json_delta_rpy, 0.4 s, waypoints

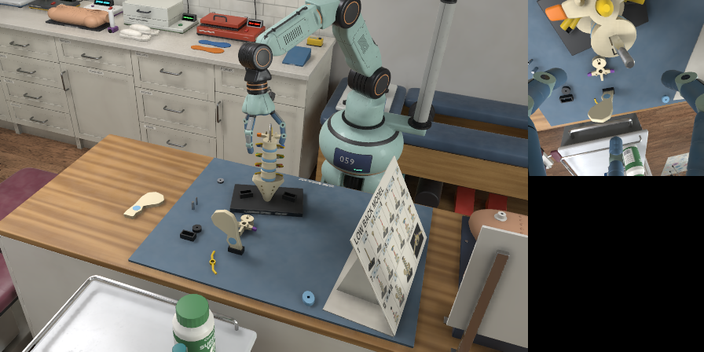R 543 -215 289, 16 15 -98, 55 80 22, 112, tips 0 -66 147, 54 31 147, -55 32 147. Base. Camera 1747 229 1054, -77 -28 -57, -36 93 3

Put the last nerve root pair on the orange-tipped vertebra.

{"arm": {"position": {"x": 86.0, "y": 2.2, "z": -15.3}, "rotation": {"roll": 18.5, "pitch": -7.2, "yaw": -28.1}, "grip": 0.71, "thumb": {"thumb_x": 0.0, "thumb_y": 3.3, "thumb_z": 0.0}, "index": {"index_x": -5.0, "index_y": -3.2, "index_z": 0.0}, "middle": {"middle_x": 5.6, "middle_y": -3.2, "middle_z": 0.0}}}
